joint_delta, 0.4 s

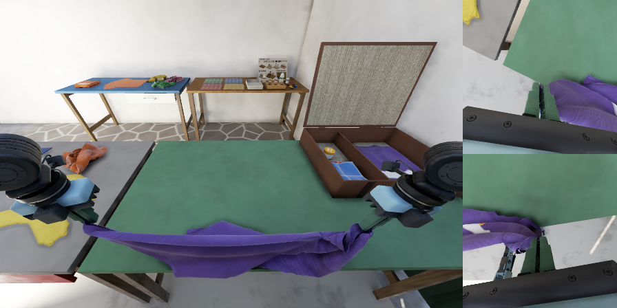R joints 101 82 -78 127 98 -86 -136, 361 -344 997, -1 18 -98, 1 -98 -18, 3. L joints 125 80 -100 130 91 -88 -114, 371 358 1011, 8 0 -100, 28 -96 2, 5. Torso joints 455. Base. Head 0 39. Camera 170 0 1382, 78 0 -63, 0 -100 0

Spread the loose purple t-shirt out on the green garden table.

R491478496476485510496499 L472476489467475529502498 B500500500
